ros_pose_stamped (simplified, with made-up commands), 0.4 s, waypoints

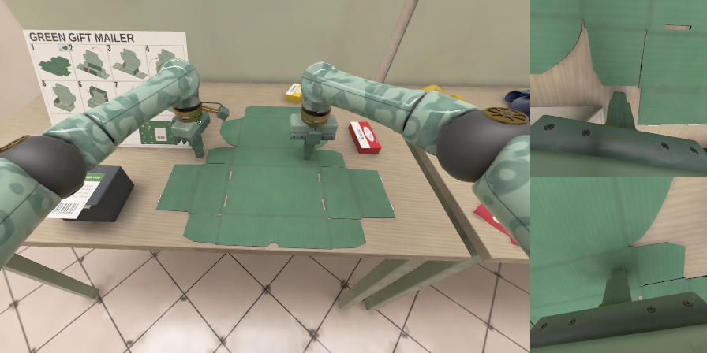R 658 -104 795, 1 -1 -100, -1 -100 1, 0. L 658 205 793, -5 2 -100, -98 21 5, 0. Base. Camera 205 3 1229, 65 2 -76, 3 -100 0
right_pose: {position: {x: 0.6579, y: -0.1041, z: 0.7949}, orientation: {x: 1.000, y: -0.005, z: 0.004, w: 0.005}}
right_gripper: {position: 0.0000}
left_pose: {position: {x: 0.6583, y: 0.2049, z: 0.7925}, orientation: {x: 0.627, y: -0.779, z: -0.023, w: 0.010}}
left_gripper: {position: 0.0000}
base: {forward: 0.0000, left: 0.0000, turn_left: 0.000}

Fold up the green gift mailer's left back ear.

right_pose: {position: {x: 0.6567, y: -0.1077, z: 0.7892}, orientation: {x: 1.000, y: -0.005, z: 0.003, w: 0.006}}
left_pose: {position: {x: 0.6575, y: 0.1872, z: 0.8018}, orientation: {x: 0.620, y: -0.781, z: 0.040, w: -0.066}}
left_gripper: {position: 0.0009}
base: {forward: 0.0001, left: 0.0001, turn_left: 0.000}
